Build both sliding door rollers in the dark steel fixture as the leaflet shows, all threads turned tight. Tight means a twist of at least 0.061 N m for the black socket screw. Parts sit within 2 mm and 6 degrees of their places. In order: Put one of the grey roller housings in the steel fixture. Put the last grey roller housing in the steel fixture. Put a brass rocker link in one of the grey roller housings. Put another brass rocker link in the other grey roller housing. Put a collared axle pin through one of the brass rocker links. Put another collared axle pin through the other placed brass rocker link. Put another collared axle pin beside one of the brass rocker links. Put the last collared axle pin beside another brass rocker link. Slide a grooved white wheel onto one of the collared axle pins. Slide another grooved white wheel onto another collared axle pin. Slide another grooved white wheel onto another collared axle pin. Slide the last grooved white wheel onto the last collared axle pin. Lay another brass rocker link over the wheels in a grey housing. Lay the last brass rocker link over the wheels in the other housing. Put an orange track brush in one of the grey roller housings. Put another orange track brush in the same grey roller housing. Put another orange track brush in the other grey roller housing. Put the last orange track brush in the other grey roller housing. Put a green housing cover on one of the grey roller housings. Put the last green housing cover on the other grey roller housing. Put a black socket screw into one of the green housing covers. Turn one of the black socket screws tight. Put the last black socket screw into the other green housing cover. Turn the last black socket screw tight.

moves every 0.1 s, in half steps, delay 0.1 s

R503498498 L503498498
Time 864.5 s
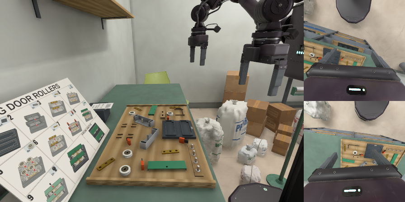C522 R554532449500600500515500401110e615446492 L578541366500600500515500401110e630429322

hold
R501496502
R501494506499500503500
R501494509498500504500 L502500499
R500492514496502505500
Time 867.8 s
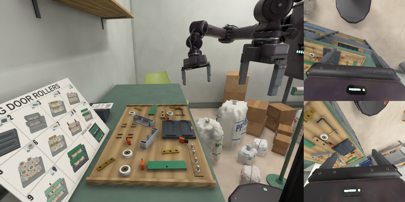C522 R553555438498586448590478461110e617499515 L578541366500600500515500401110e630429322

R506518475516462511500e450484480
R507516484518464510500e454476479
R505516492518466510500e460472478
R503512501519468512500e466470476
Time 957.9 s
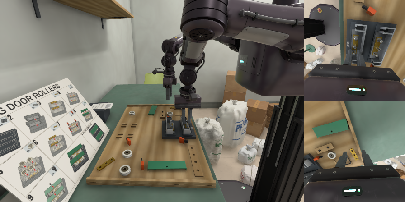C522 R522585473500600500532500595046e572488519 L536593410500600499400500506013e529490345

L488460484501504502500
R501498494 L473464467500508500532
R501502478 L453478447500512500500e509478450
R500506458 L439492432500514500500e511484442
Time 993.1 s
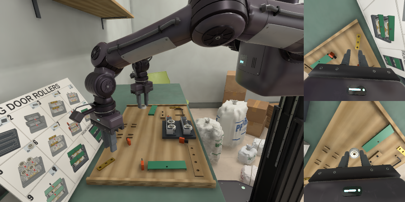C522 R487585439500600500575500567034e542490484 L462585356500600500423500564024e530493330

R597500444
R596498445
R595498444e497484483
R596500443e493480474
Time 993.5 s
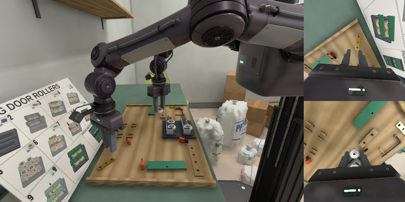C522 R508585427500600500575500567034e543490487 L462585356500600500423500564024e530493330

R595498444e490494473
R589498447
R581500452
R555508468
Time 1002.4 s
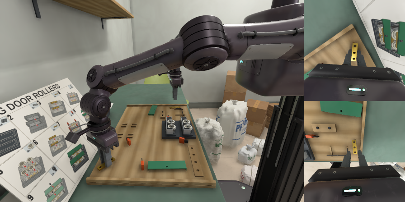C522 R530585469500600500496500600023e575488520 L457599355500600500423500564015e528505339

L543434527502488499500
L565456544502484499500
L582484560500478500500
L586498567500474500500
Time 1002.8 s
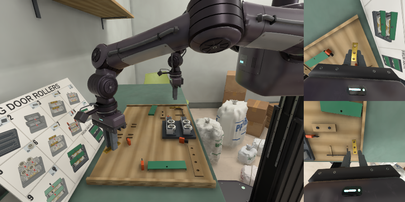C522 R530585469500600500496500600023e575488520 L465586361500600500418500558015e530495329

L584498568500474500500e503490493
L584500568501476497500e501484506
L587498568501476497500e499492510
L587498568502474499500e498492515
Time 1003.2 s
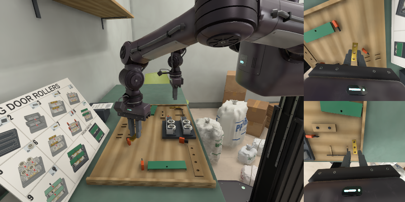C522 R530585469500600500496500600023e575488520 L484586376500600499409500541015e531493325

L586498567500474500500e496490524
L585500565500474500500e495494529
L583500566502474499500e495490538
L581498563502476499500e495492545
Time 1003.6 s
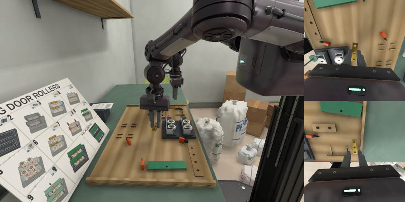C522 R530585469500600500496500600023e575488520 L502586392499600499402500522015e531491329

L573500556500478500500
L552508538500484500500
L528512518502492499500
L510508505
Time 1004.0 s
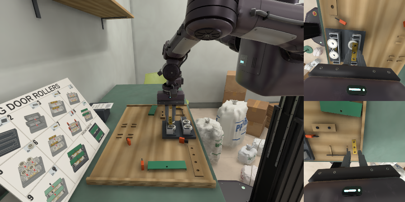C522 R530585469500600500496500600023e575488520 L517587404499600499400500506015e530490337

hold
hold
hold
hold
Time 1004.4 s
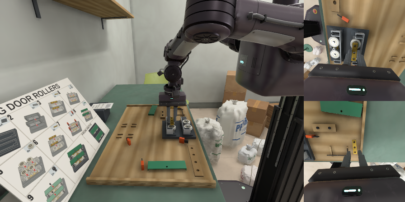C522 R530585469500600500496500600023e574488520 L519588405500600500400500505015e529492337

hold
L501498497
L499498498
L499498498
hold
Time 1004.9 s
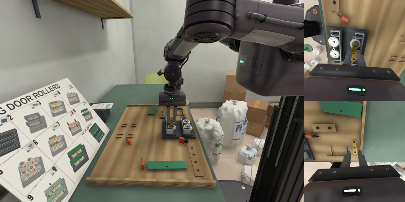C522 R530585469500600500496500600023e574488520 L518588405500600500400500505015e529492337

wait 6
L502504499
L502510499
L502508499
hold
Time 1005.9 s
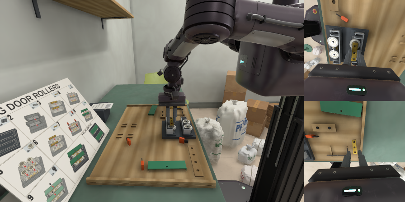C522 R530585469500600500496500600023e574488520 L518589405500600500400500505015e529492338

L502500499
L503502498
L502502496
L502502496
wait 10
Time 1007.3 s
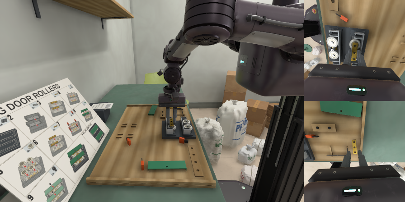C522 R530585469500600500496500600023e574488520 L518590405500600500400500505015e529493338

hold
L502498499
hold
hold
L502500499
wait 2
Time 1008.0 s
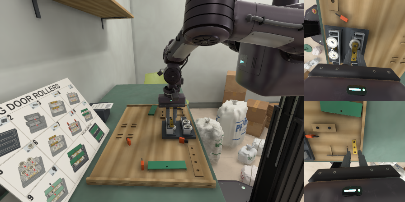C522 R530585469500600500496500600023e574488520 L518590405500600500400500505015e529493338

hold
L501502497
L501504497
L503504498
hold
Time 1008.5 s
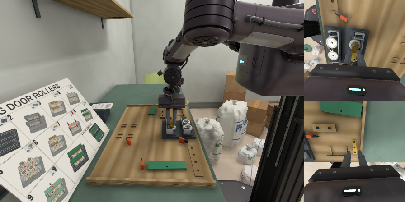C522 R530585469500600500496500600023e575488520 L518591405500600500400500505015e529493338

hold
hold
L502500499500500500510
L502500499500500500503
hold
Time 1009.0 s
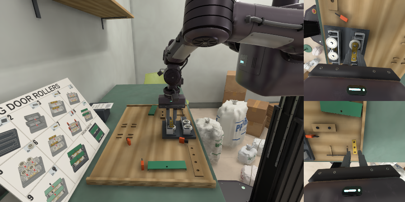C522 R530585469500600500496500600023e574488520 L518591405500600500400500505015e529493338

hold
hold
hold
hold
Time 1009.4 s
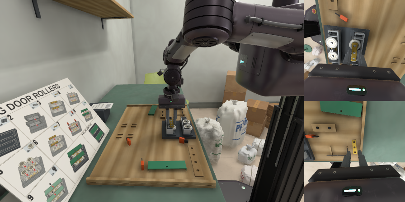C522 R530585469500600500496500600023e574488520 L518592406500600500400500505018e529494338

L502498496
hold
hold
hold
R502514499 L502482499
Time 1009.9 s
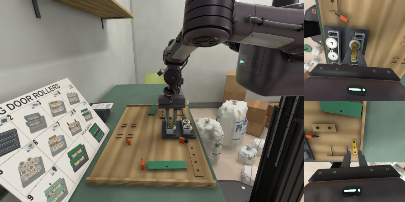C522 R530585469500600500496500600023e574488520 L518592405500600500400500505018e529493338

R502530499 L499468494
R501532497e488524500 L479468473500490500500e507474481
R501526497 L458478448500480500500e511466472
R501514497 L445488435500474500500e510478463
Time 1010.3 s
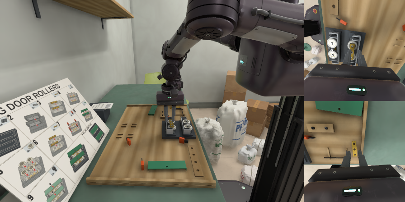C522 R530591469500600500496500600023e573491520 L515586401500600500400500500018e530490336

L441496428500470500500e509494457
R502500499 L440500426500470500500
L439498428500470500500
L439498428500470500500
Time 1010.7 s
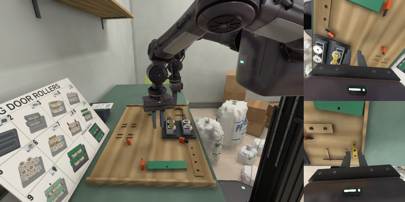C522 R530593469500600500496500600023e572492520 L501585386500600500403500477018e532487326

L439500428500470500500
L441500428500470500500
L444498433498472501500
L457498449499480503500
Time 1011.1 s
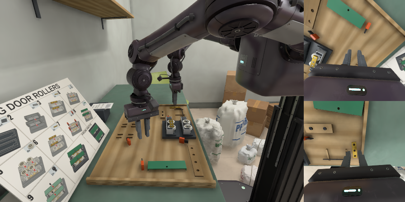C522 R530593469500600500496500600023e572492520 L487585370501600500411501455018e534489319

L473498465501486502500
L488498481
hold
hold
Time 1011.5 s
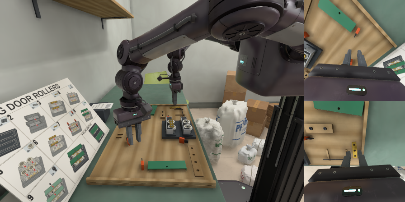C522 R530593469500600500496500600023e572492520 L482585364500600500415500448018e534490317

R502498499
hold
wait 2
L503498501
hold
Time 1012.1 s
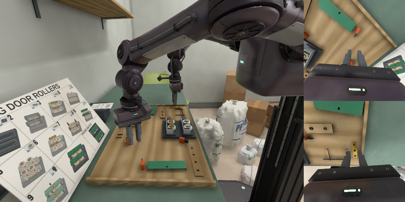C522 R530593469500600500496500600023e572492520 L482585364500600500415500448018e534490317

hold
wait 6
R502508499
R502516499500502500500e493518500
R503522501e494524501
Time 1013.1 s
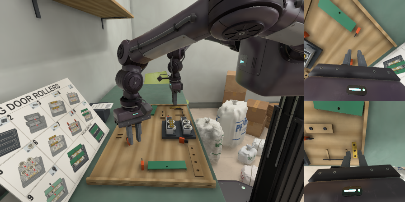C522 R530593469500600500496500600023e572492520 L482585364500600500415500448018e534490317

R503522501e493520500
R502520499
R502518499 L503500498
R502512499
